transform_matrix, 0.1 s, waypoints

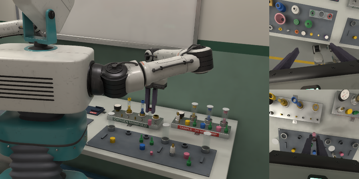R 432 -349 885, -1 0 -100, -31 -95 0, 17. L 366 142 1007, 0 0 -100, 0 -100 0, 128. Base. Camera -821 -373 1435, 94 8 -34, 9 -100 3
right matrix: 0.951 -0.308 -0.008 0.432 -0.308 -0.951 0.003 -0.349 -0.009 0.000 -1.000 0.885; gripper: 0.017
left matrix: 1.000 0.000 0.000 0.366 0.000 -1.000 0.000 0.142 0.000 0.000 -1.000 1.007; gripper: 0.128
base: 0.000 0.000 0.000

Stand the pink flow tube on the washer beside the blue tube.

right matrix: 0.951 -0.308 -0.004 0.477 -0.308 -0.951 0.000 -0.359 -0.004 0.001 -1.000 0.894; gripper: 0.012
left matrix: 1.000 0.000 0.000 0.366 0.000 -1.000 0.000 0.142 0.000 0.000 -1.000 1.008
